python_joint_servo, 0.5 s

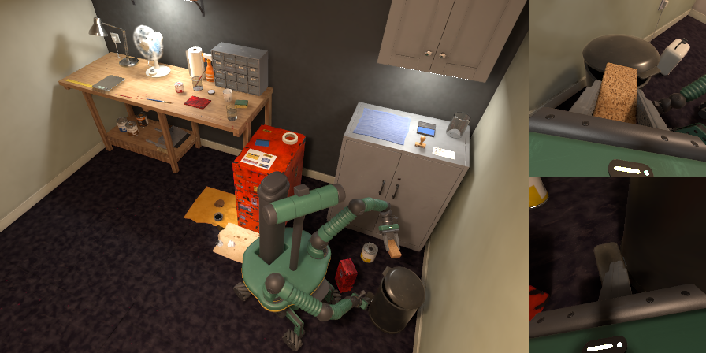R joints -17 110 57 64 12 -12 66, 421 350 55, 22 73 -65, 97 -10 21, 0. L joints 60 34 -13 94 59 85 48, 396 509 470, 66 -48 -57, -59 -81 0, 57. Torso joints 38. Base. Camera 651 -881 2227, -50 51 -70, 71 70 0
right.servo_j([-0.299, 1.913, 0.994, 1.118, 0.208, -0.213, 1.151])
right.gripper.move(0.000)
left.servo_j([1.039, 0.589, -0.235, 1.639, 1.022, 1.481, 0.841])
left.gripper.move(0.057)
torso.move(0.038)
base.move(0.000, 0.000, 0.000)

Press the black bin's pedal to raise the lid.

right.servo_j([-0.338, 1.974, 1.001, 1.015, 0.194, -0.174, 1.145])
left.servo_j([1.039, 0.591, -0.235, 1.635, 1.022, 1.483, 0.845])
left.gripper.move(0.047)
torso.move(0.037)
